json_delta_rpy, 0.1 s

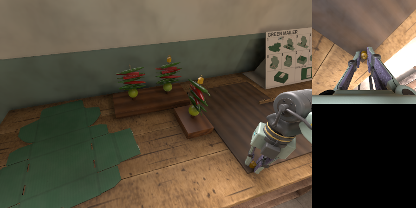R 538 -265 889, 0 0 -100, -43 -90 0, 17. Base. Camera 240 12 1356, 75 11 -65, 15 -99 0

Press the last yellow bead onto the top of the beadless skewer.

{"arm": {"grip": 0.09}}
